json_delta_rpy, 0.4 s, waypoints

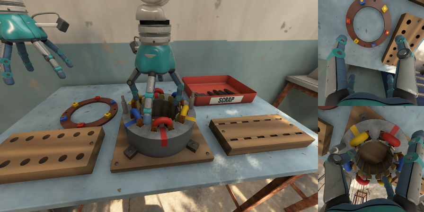R 418 8 970, 1 0 -100, -15 -99 -1, 87, tips 0 -50 123, 96 0 109, 0 50 124, -96 0 109. L 488 323 1017, -1 0 -100, -39 -92 0, 126, tips 0 73 123, 73 0 123, 0 -72 123, -73 0 123. Base. Head 0 36. Camera 163 0 1128, 81 0 -58, 0 -100 0

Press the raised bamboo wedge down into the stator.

{"right": {"position": {"x": -0.7, "y": 0.4, "z": -22.6}, "rotation": {"roll": -0.6, "pitch": 0.2, "yaw": 0.0}, "grip": 0.70, "thumb": {"thumb_x": 0.0, "thumb_y": -1.0, "thumb_z": 1.0}, "index": {"index_x": -0.4, "index_y": 0.0, "index_z": 0.1}, "middle": {"middle_x": 0.0, "middle_y": -0.2, "middle_z": -0.3}, "ring": {"ring_x": 0.1, "ring_y": 0.0, "ring_z": 0.1}}, "left": {"position": {"x": 0.5, "y": 0.1, "z": -0.4}, "thumb": {"thumb_x": 0.0, "thumb_y": -0.9, "thumb_z": 0.6}, "index": {"index_x": 0.1, "index_y": 0.0, "index_z": 0.0}, "middle": {"middle_x": 0.0, "middle_y": 0.1, "middle_z": 0.5}, "ring": {"ring_x": 0.4, "ring_y": 0.0, "ring_z": 0.1}}}
